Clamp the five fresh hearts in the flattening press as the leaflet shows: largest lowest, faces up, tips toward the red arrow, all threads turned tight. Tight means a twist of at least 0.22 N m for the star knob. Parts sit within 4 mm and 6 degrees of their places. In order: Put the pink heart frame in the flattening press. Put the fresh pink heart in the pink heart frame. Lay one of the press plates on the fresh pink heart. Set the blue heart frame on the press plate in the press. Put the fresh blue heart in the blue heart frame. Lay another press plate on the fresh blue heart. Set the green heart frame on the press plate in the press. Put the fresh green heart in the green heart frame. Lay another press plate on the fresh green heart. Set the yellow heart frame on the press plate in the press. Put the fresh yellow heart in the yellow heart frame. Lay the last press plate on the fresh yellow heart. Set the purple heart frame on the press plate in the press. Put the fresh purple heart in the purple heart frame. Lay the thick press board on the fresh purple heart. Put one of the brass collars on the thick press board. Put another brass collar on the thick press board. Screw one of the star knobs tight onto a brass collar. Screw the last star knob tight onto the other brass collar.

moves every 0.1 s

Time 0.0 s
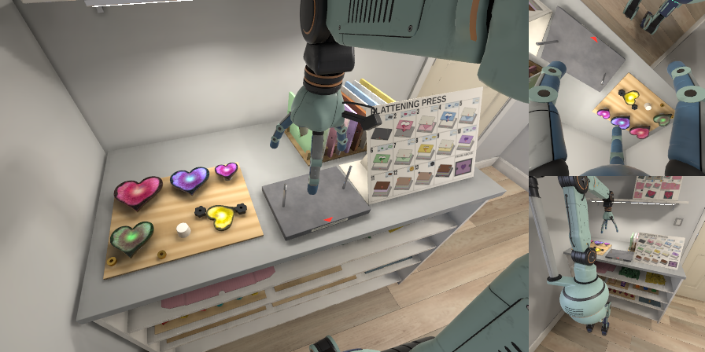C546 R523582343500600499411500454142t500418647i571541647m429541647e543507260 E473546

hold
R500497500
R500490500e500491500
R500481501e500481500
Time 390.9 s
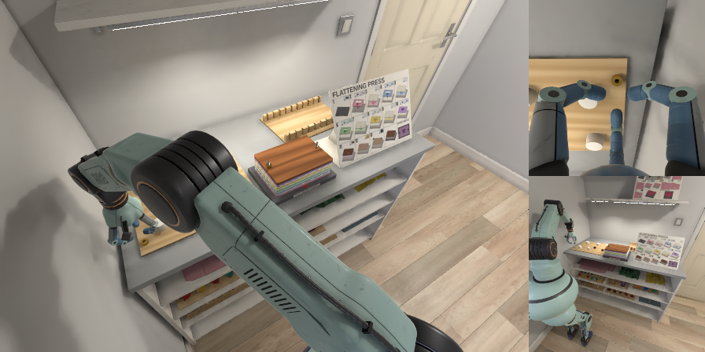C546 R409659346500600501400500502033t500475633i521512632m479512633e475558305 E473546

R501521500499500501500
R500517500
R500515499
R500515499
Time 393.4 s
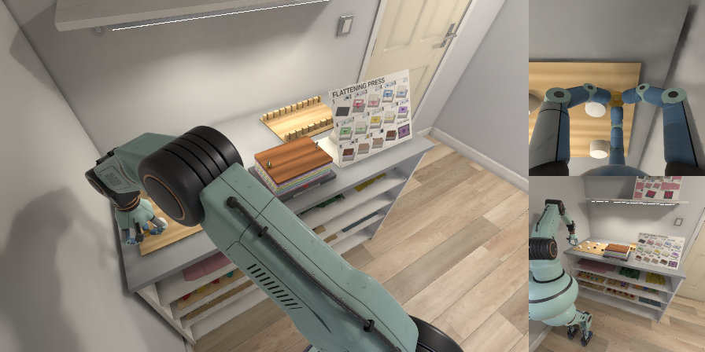C546 R415661349499600500400499500016t500482632i514508632m488507632e477557306 E473546

R541471524499497502500
R546469526499496502500
R548471528499497502500
R548475529499498501500
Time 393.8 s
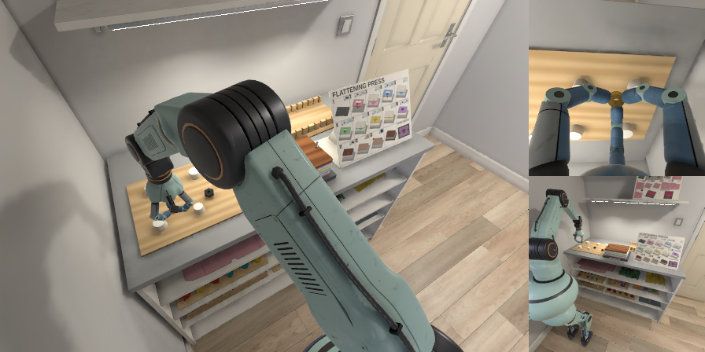C546 R435649361495600499400495496016t500482632i514508632m488507632e491543310 E473546

R549479531499498500500
R550483532
R551486533
R551488534500501499500
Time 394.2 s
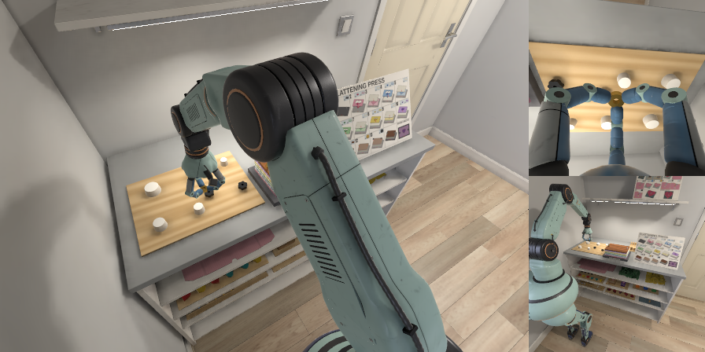C546 R458641375494600498400494494016t500482632i514508632m488507632e504536314 E473546

R551490534500502498500
R551492534499502497500
R550494535
R550495535500502498500m505496497
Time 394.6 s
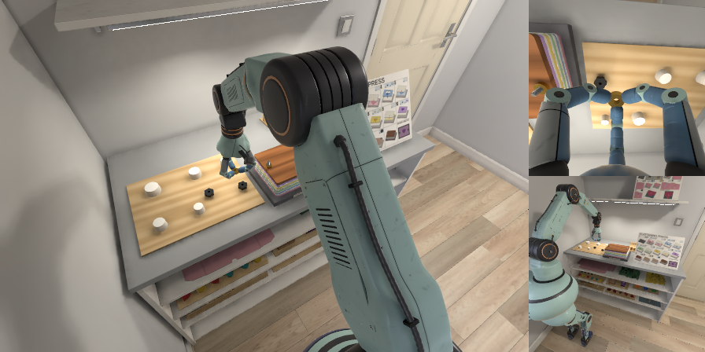C546 R480638390497600497400496497016t500482632i514508632m488507632e514537320 E473546

R551495534500503497500
R552496534500502497500
R551496534501502498500
R551496534501502498500
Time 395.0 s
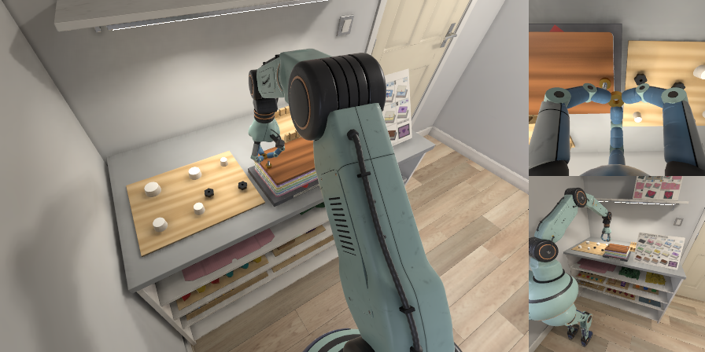C546 R503636405499600497400499500016t500482632i514508632m487507632e523541328 E473546

R552496534501501498500
R553497533501501498500
R553496532
R554496531
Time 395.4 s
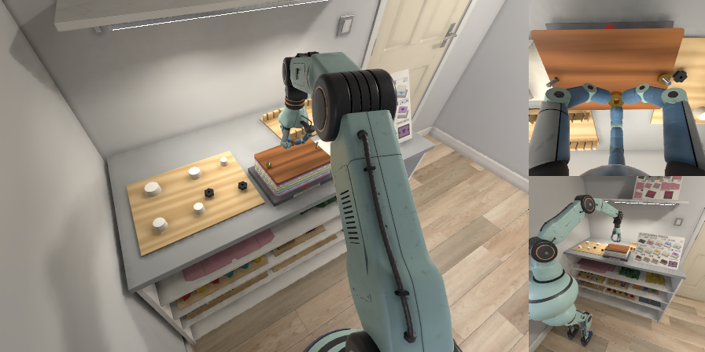C546 R526634420501600497400501502016t500482632i514508632m487507632e533549336 E473546

R553497529502500500500
R554498529
R545502524502500500500
R529510516
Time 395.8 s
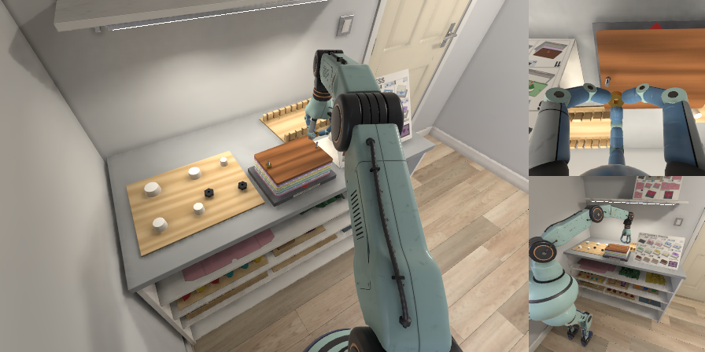C546 R547634431500600499400500502016t500482632i514508632m487507632e544562344 E473546

R515511508
hold
hold
R499500500501500500500
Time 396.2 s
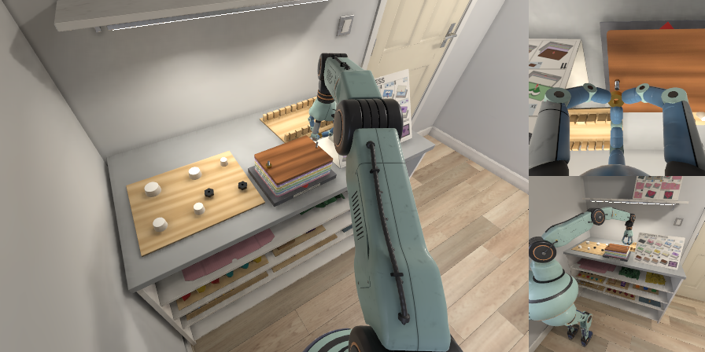C546 R550636432500600500400500502016t500482632i514508632m487507632e546565346 E473546

R500500501
hold
R499504500
R498512501
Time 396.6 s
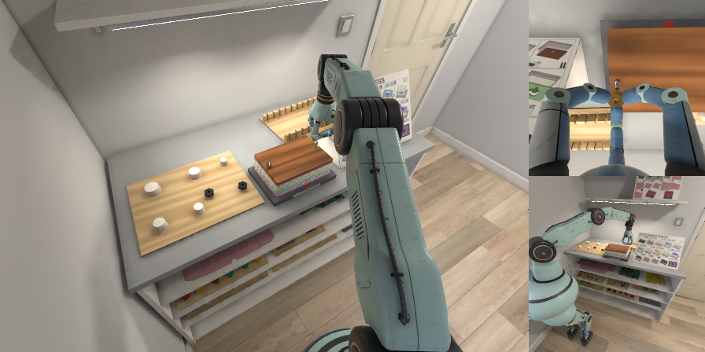C546 R550638432500600501400500502016t500482632i514508632m487507632e546565346 E473546

R498516501
R499513501
R500508500
hold
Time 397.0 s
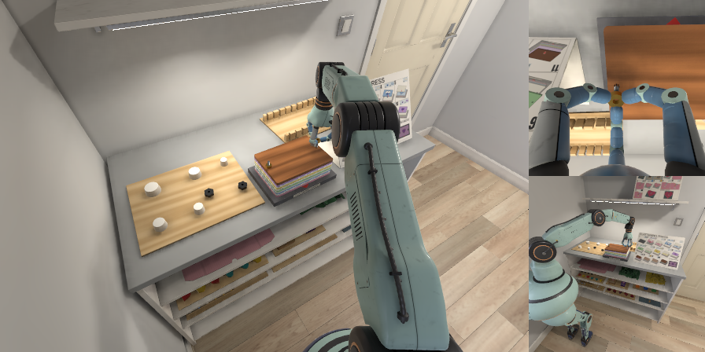C546 R549643432500600500400500502016t500482632i514508632m487507632e546567346 E473546

hold
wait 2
R500501500
R500503500499500501500
R500505500
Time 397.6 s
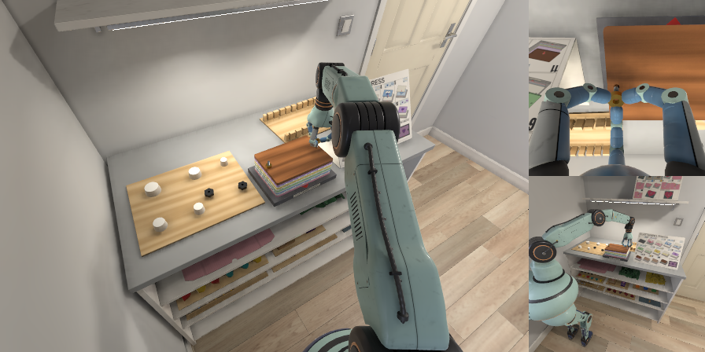C546 R549643433500600500400500502016t500482632i514508632m487507632e546568347 E473546

R500506500
R500506500
R500505500t500504498i495495496
R500505500
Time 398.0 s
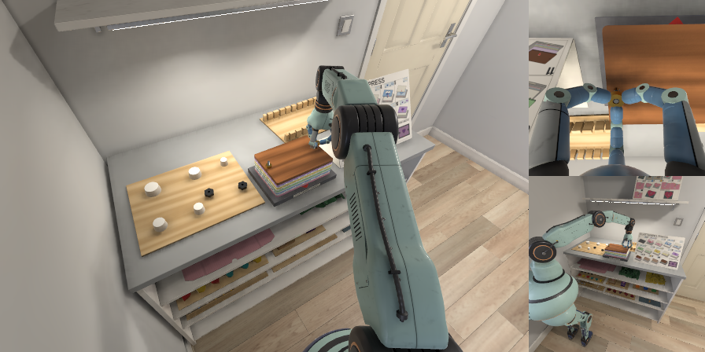C546 R549645433499600500400499502016t500482632i514508632m487507632e546569347 E473546

R500506500
R500506500
R500505500
R499505500
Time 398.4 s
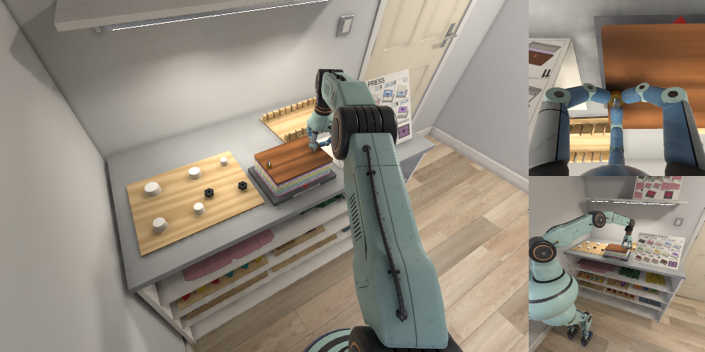C546 R549648433499600500400499502016t500482632i515507632m487507632e546570347 E473546

R499505500
R500504500
hold
hold
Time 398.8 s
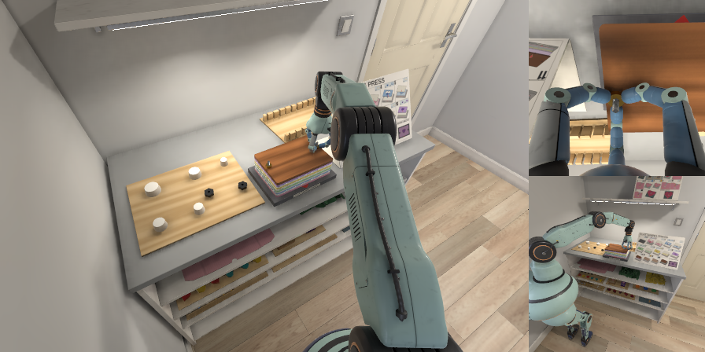C546 R549650433499600500400499502016t500482632i515507632m488507632e546570348 E473546

Rt500503498i495497497m504497497
Rt500501499i498499499m501499499
Rt500499500i501500500m499501500
Rt500497500i503502500m497502500
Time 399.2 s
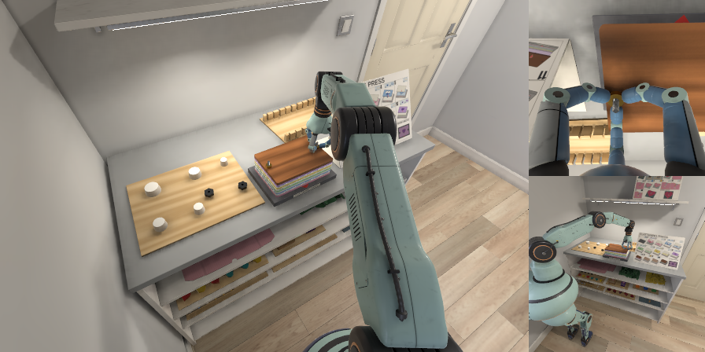C546 R549650433499600500400499502018t500481632i515508632m487507632e546570348 E473546

Rt500495500i505503500m496503500
Rt500486500i513508500m485509500
Rt500489501i511507501m487508501
Rt500491501i507505501m490505501
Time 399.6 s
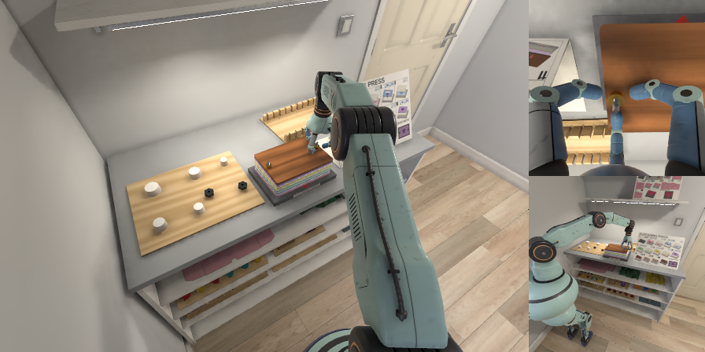C546 R549650433499600500400499502040t500470632i524513632m477513632e546570348 E473546

Rt500498501i503503501m495503501
hold
R500500500t500501500i502502501
R500498500
R500494500
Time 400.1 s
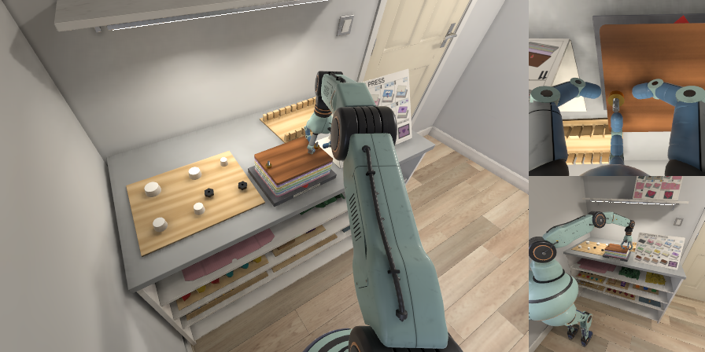C546 R549649432499600500400499502047t500468633i527516632m472516633e546570347 E473546

R500484500i500501500m501500500
R498475499i499499500
R487475494500497500500m501499500
R473481489500494500500
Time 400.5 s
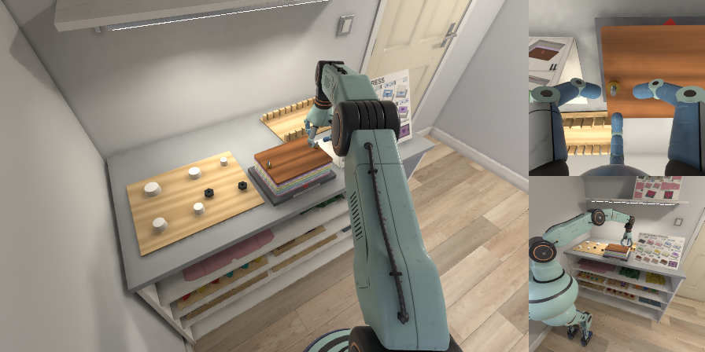C546 R547641431499600500400499500047t500469633i527516633m473516633e545565345 E473546

R458490483499492500500
R446497478499490500500
R442500476500488500500
R442499476500488500500
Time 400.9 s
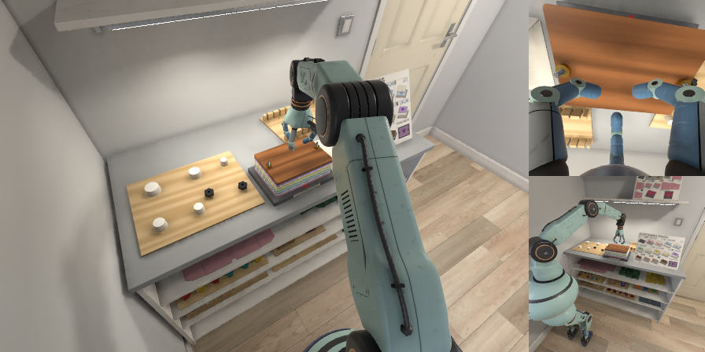C546 R525638423500600500401500485046t500469633i527515633m473515633e534553339 E473546

R443499476500488500500
R442500476500488500500
R441501477500488500500
R442502477499488500500
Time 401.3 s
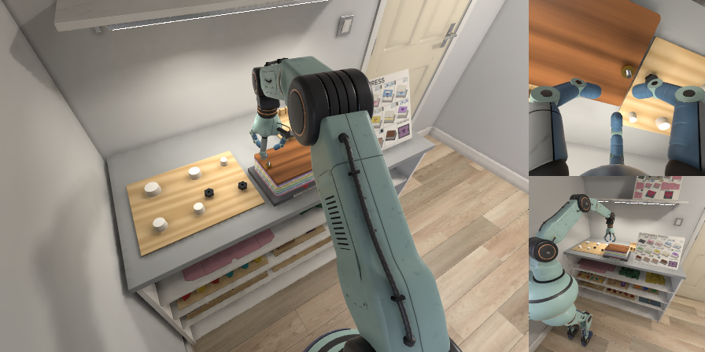C546 R500638412500600500406500467046t500469633i527515633m473515633e522548333 E473546

R443504477499489501500
R443508477500489501500
R444514477500489500500
R446520477500489500500
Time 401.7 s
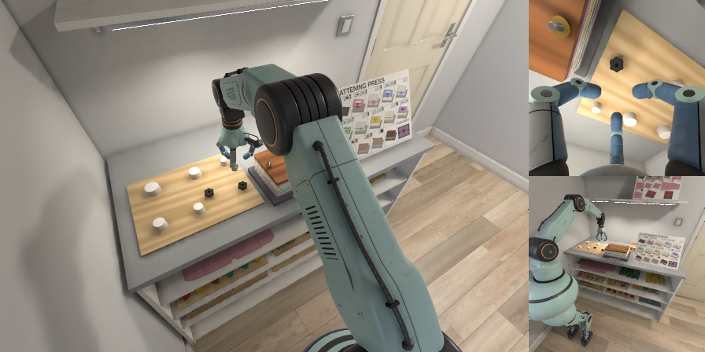C546 R475642402501600500413501451046t500469633i527515633m473515633e510549329 E473546

R449527479500489501500
R453531481500490501500
R463527485500493501500
R475519490500495501500
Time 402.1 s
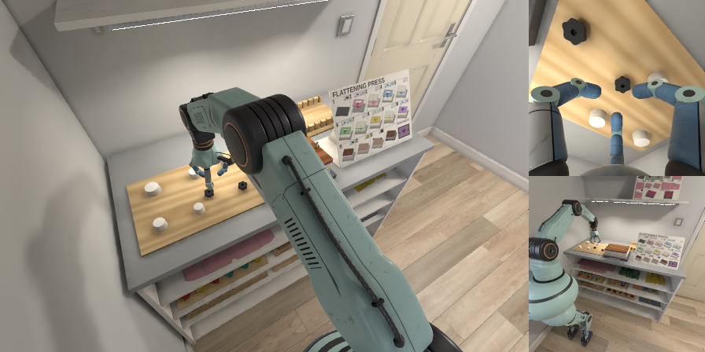C546 R456653394501600500420500440046t500469633i527515633m473515633e499557328 E473546

R487510494
R496503498500499500500
R500500500
hold
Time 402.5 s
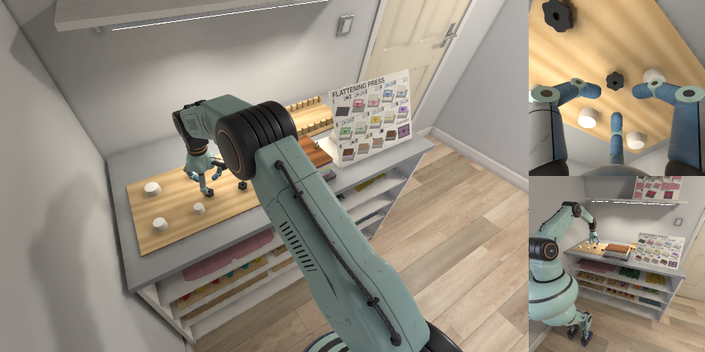C546 R451656392500600500422500437046t500469633i527515633m473515633e497559327 E473546

hold
R500502500500496500500
R500504501500491500500
R501505501500486500500
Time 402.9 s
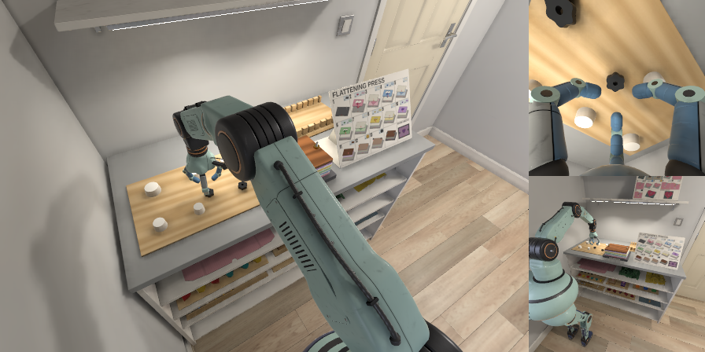C546 R451658392500600500429500430046t500469633i527515633m473515633e497559328 E473546

R501506501500484500500
R501507501500483501500
R500507501501482501500
R501506501501482500500
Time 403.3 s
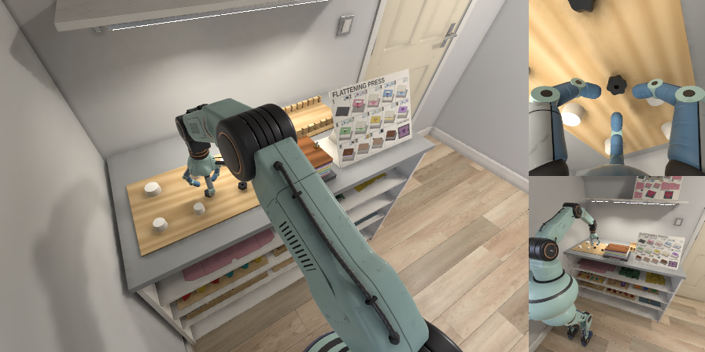C546 R451661393500600500450500413046t500469633i527515633m473515633e497560328 E473546

R501506500500483500500
R500508501500486500500
R500511501500489500500
R500514500500493500500
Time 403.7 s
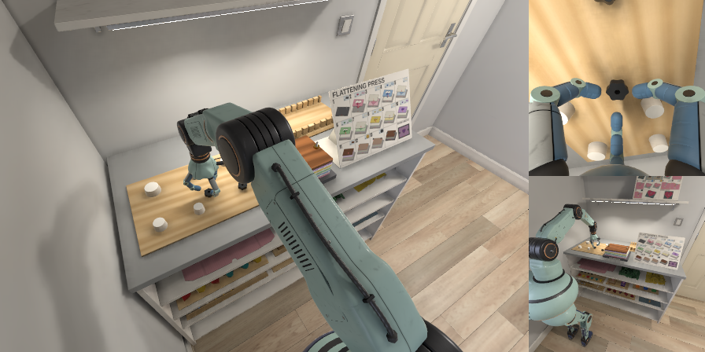C546 R452665393500600500468500405046t500469633i527515633m473515633e496563329 E473546

R500516500
R500516500
R500515500
R500509500
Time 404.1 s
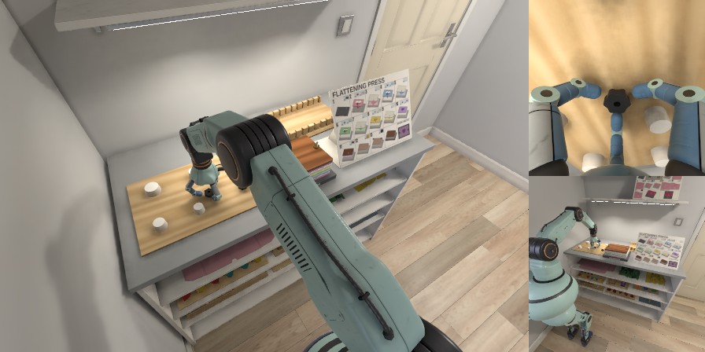C546 R452671393500600500469499405046t500469633i527515633m473515633e495566330 E473546

hold
hold
Rt500504500i495497500m505498500
hold
Rt500503500m505498500
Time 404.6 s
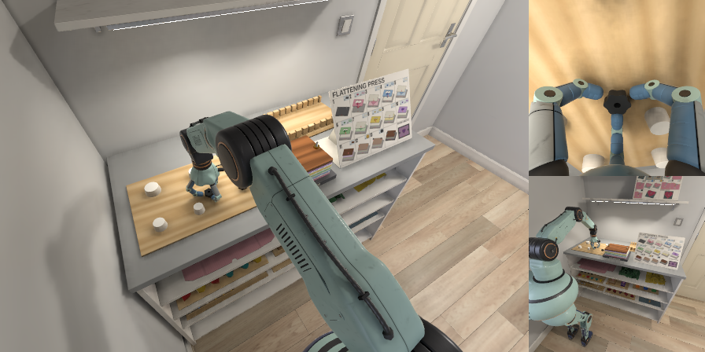C546 R452671393500600500469500405040t500471633i524514633m476514633e495567331 E473546

Rt500506500i495497500m504497500
Ri495497500m504497500
Ri495497500m504497500
Rt500503500i495497500m505497500
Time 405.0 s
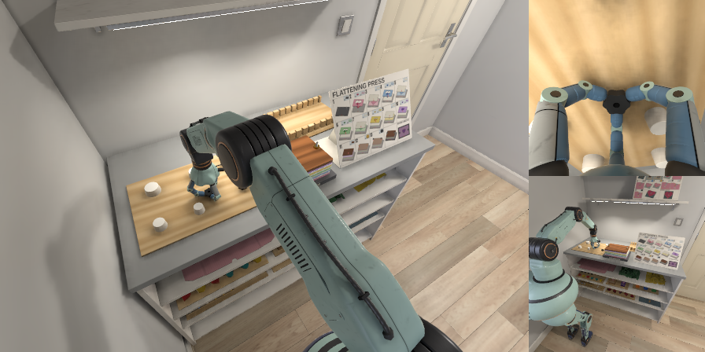C546 R452671393499600500469500405029t500477633i519511633m480511633e495567331 E473546

Rt500503500i500500499m500500499
Rt500500499i497498498m503499498
Rt500503497i493496495m507496495
Rt500505496i489494493m511494494
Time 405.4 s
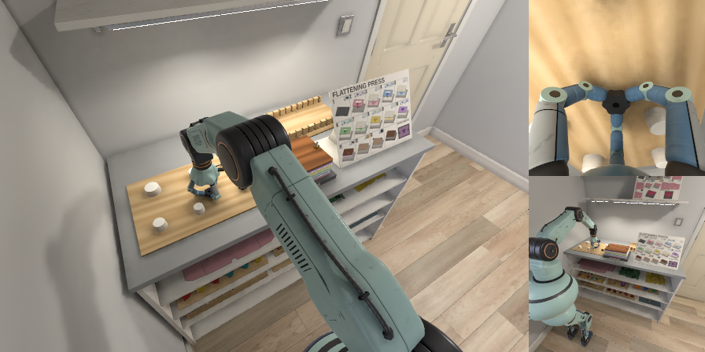C546 R452671393500600500469500405028t500477632i518510633m481511632e495567331 E473546

Rt500506496
R500499500
R500492500
R501485500
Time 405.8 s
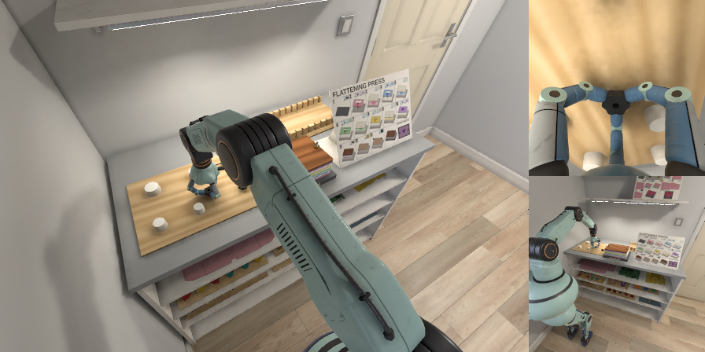C546 R452669393499600500469500405026t500478631i518509632m482510632e496566330 E473546

R505482500
R510482501500498499500
R519480504500496499500
R529477507500495500500
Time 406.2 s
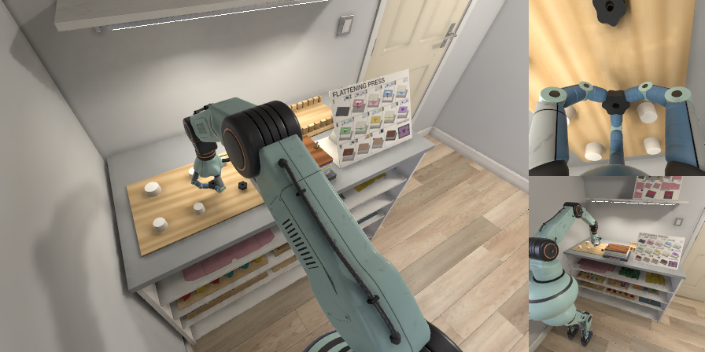C546 R456662394500600500472500404026t500478631i518509632m482510632e499559329 E473546

R538473510500494500500
R544472511500493500500
R546472512500492500500
R546472512500492499500
